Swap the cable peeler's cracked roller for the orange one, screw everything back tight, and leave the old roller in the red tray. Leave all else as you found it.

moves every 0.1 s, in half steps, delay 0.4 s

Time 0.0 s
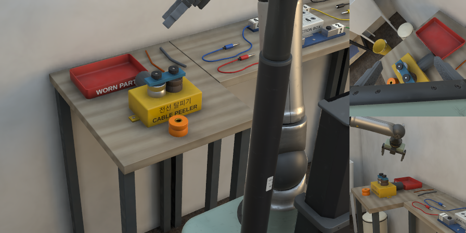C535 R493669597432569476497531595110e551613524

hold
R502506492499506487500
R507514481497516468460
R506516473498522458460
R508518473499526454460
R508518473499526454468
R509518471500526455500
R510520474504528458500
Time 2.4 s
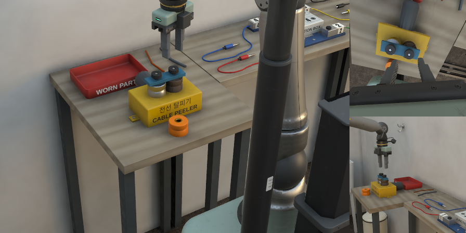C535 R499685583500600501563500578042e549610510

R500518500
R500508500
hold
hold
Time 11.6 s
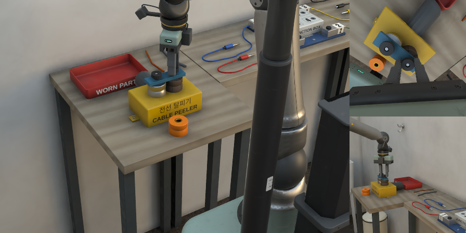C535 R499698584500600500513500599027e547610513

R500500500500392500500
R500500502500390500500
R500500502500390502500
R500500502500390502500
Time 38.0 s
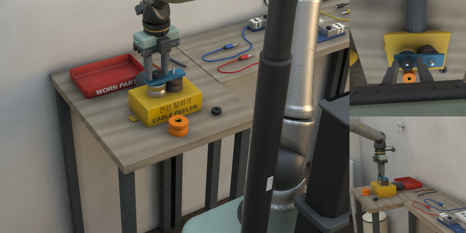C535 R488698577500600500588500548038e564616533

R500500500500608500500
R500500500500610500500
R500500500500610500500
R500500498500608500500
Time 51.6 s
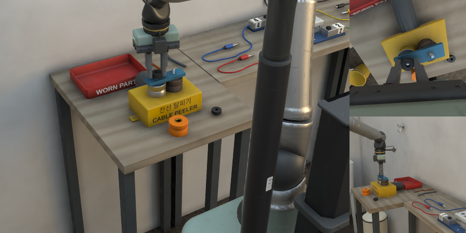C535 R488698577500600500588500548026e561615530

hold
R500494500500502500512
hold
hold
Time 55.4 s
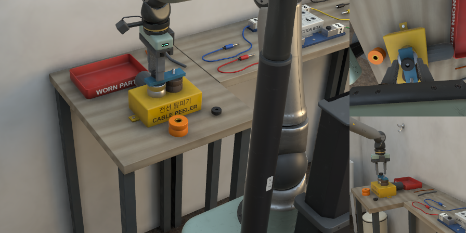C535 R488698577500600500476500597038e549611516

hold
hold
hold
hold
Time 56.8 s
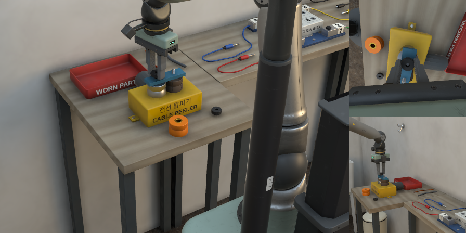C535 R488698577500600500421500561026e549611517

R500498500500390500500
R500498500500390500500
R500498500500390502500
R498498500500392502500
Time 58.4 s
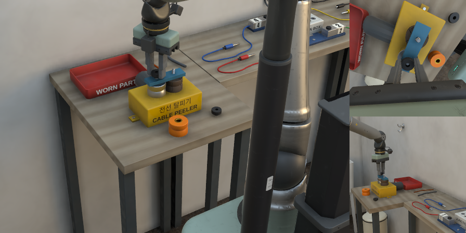C535 R488698577500600500594500467025e556612524

R500496500500398500500e534520545
R500500500500438500500
hold
R500500500500498500500
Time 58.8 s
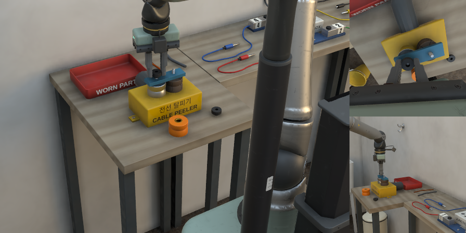C535 R488697577500600500592500539025e560614528

hold
R500498500
R500484498e510504511
R497470495500506500500e516506512
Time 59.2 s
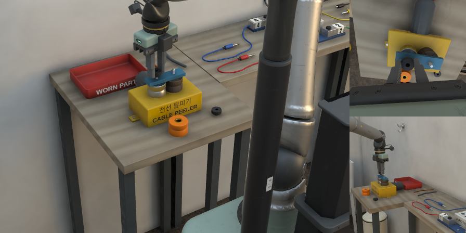C535 R488697577500600501571500570025e565617534

R489466477498534500500
R478472454498564500500
R470506435500578500500
R469544431500582500500e451476431
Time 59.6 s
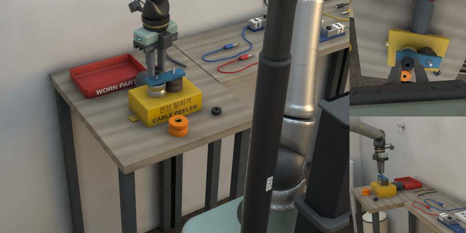C535 R488694577500600500572500570025e566617535

R467562432500582500500
R469564433500582500500
R473570442500580500500
R477574451500578500500
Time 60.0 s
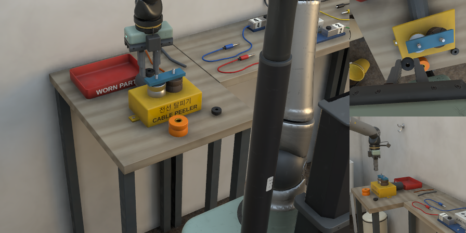C535 R483693566500600500596500528025e561613526

R483572467500570500500
R490566481500556500500
R496556491500534502500
R500544498
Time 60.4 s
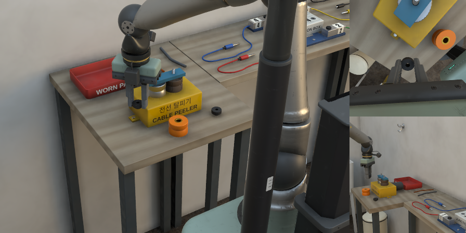C535 R476708553500600500595500468025e553611520

R502528500
R500518500
R500510500
R500504500500500500517
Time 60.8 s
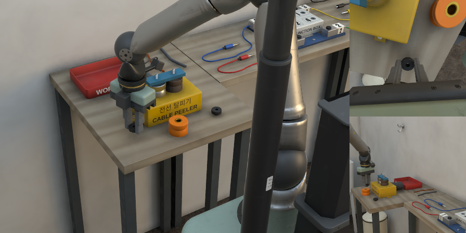C535 R475722549500600500578500437025e548614526

hold
hold
hold
hold
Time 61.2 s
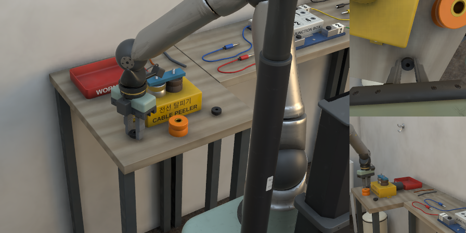C535 R475726549500600500578500437025e546615529

hold
R500478500
R500456502501500496500
R506438510510506486500
R514426520519512474504
R522422528522516466500
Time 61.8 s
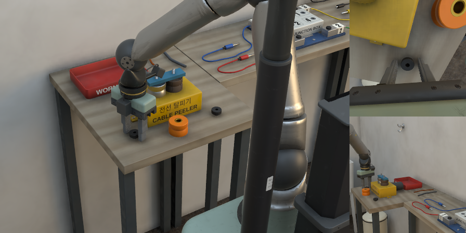C535 R475725549500600500578500437042e546615529

R527428541524516467500
R535436553524516467500
R537440560526514467500
R538448565526514469500
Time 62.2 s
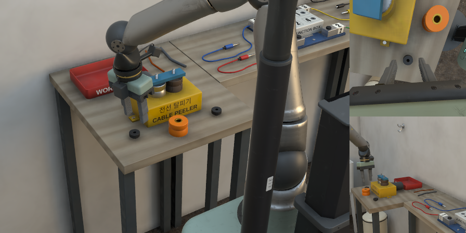C535 R477710552514599509574496432046e546613522

R542454567528514470500
R543462572530514468500e484514533
R541474569530512470500
R532504555527510473500
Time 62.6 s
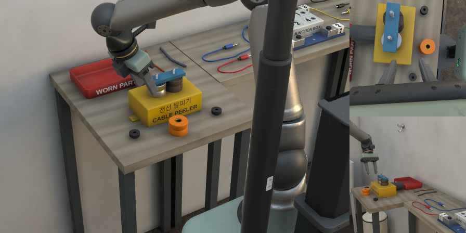C535 R484696564539589523564493423046e543613523

R522530536524508477500
R510544519516504485500
R503544505
R502532499
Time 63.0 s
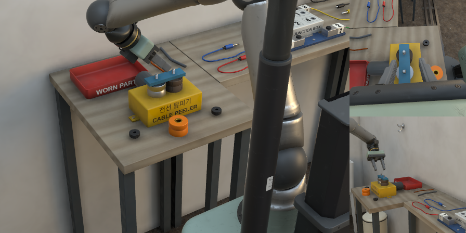C535 R494690579562570537553498415046e538617531

R500520500500500500460
R500508498500500500460
R498502500498500501471
hold
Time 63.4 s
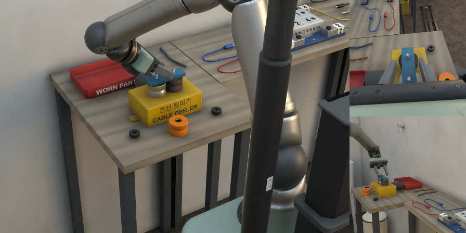C535 R495698582567563540552500414046e534620536

hold
hold
R500494500
R500482500
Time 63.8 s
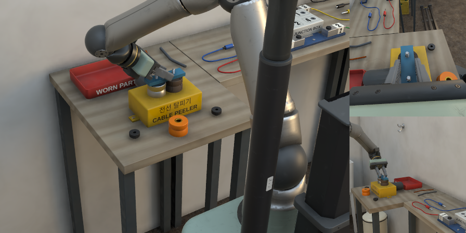C535 R496699582567563540551500414029e533621537

R500462500
R494450499500496498500
R474446496502474499500
R450456492502452500500
R433490488500442500500e508488475
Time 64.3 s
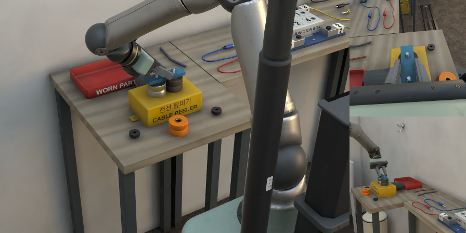C535 R496698582566563540551500414029e534620536

R423526488500442500500e497500495
R419544485500442500500e489504502
R418548481500440500500e489504504
R420550481500442500500
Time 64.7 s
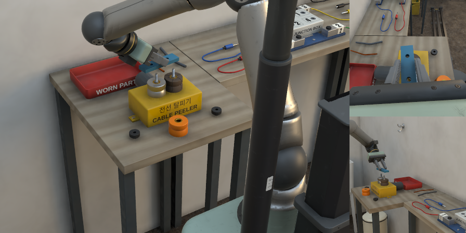C535 R490688581558563552567500425029e537616528

R422552481500442500500
R428558483500440502500
R436566485500442502500
R452568486500446500500
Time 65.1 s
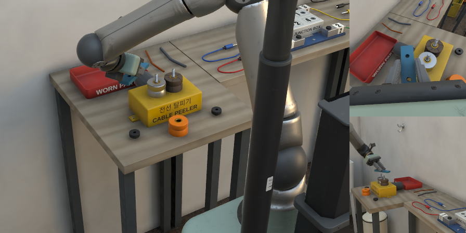C535 R470697577526563574595500467029e534617529

R469568491498454500500e497514528
R487558495498472500500
R496548499
R500532500
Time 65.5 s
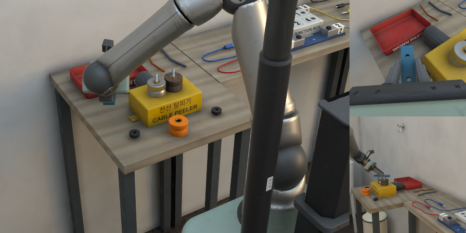C535 R456708574496562578600500506029e532619531

R502518500
R502510500
R502506500500500502519
hold
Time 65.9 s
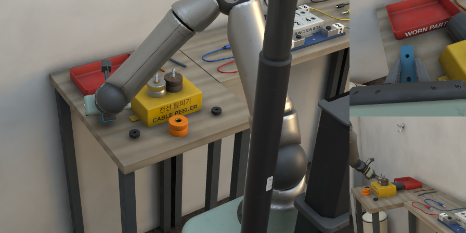C535 R452721573478563575596500528029e530622537

hold
hold
hold
hold
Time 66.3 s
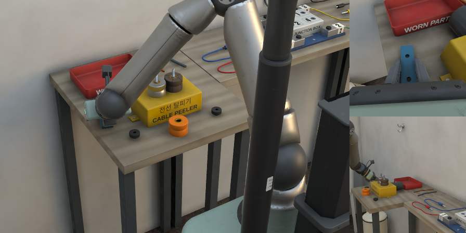C535 R452724573478563575596500528031e529623539

R500480500
R500456500500504500500
R507428504502522500500
R517410506504538499518e513480464
R533402508504546499500e514482466
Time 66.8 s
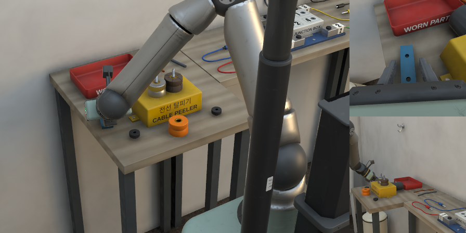C535 R452724573478563574596500528048e529623539

R548406514504548499500e516482467
R566422518504548499500e520484470
R583442524504548499500
R598464529504548499500
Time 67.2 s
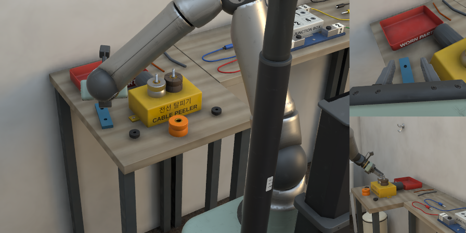C535 R456704574497561579600500504066e533618530

R604484529504548499500
R606502529505548497500
R603514526505548497500
R589530523503544497500
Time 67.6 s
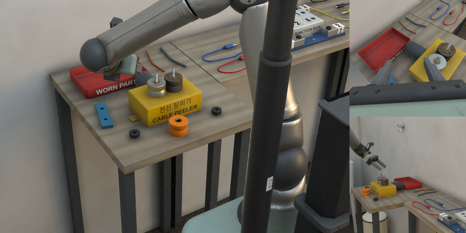C535 R471691578522559578596500473066e537615525

R570542517503538497500
R537550509502522499500e487518544
R510550500
R500538500
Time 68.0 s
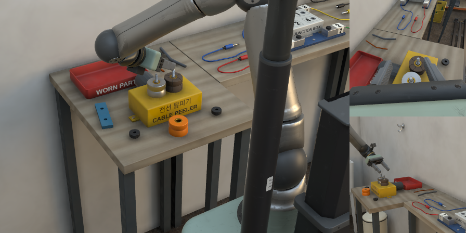C535 R494692584549556566580500440066e540614523

R498522500500500500460
R500510500500500500460
R500502500500500500460
R500502500498500500490
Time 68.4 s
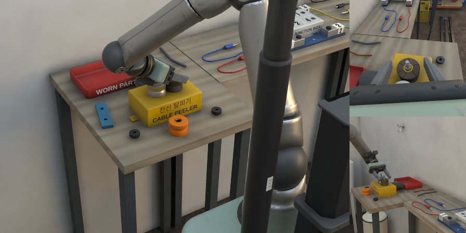C535 R501703586559555559571500430066e538617531

R500502500498500500490
R500502500500500500490
hold
hold
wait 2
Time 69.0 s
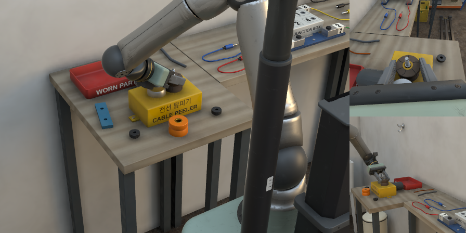C535 R501704586559555559571500429048e537618533

R500488500
R500472500
R500454500
R500444500
R500434500
R495432503500498500500
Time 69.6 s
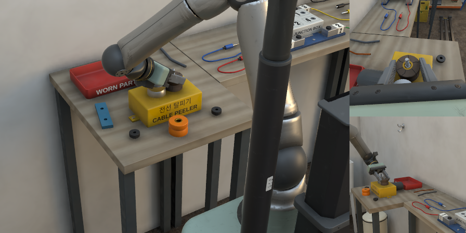C535 R501703586559555559571500429048e537618533

R470446522500484500500
R443466542500470498500
R425496554500464498500
R418520559500460500500e482520549
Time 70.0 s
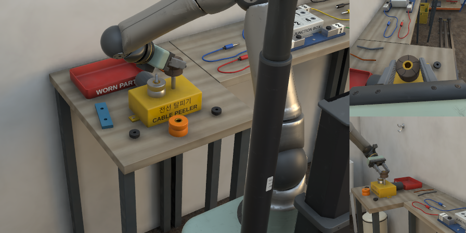C535 R501690586558555559571500430048e541615525

R416532560501460502500
R416534560501462502500
R414534558500462500500
R414534558500460500500
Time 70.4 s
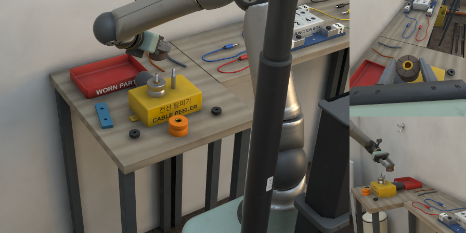C535 R488685595545555570585499447048e540615526

R415534556502460500500
R420534553502462500500e484534550
R437538540500468502500
R459540527500476502500
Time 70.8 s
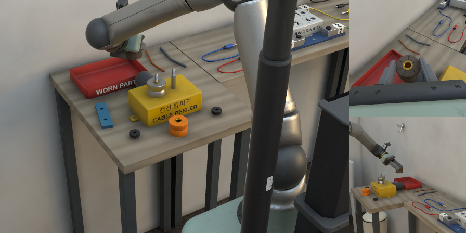C535 R469692608523555580596500473048e535620537

R476536513500486500500
R493532503
R500518500
hold
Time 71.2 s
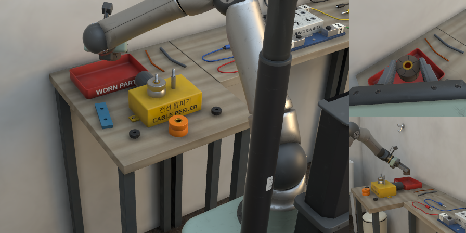C535 R454700619502555583600500498048e532627547

hold
R500500498
hold
hold
